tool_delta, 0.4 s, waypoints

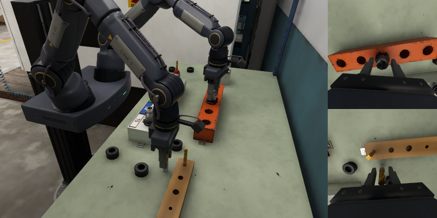R 8 468 474, 0 100 0, -31 0 -95, 35. L 199 421 791, 0 100 0, -53 0 -85, 51. Base. Camera 1369, 0 53 85, 100 -1 0

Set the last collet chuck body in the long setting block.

R500499500501500499467 L501500500500500500450 B500500500
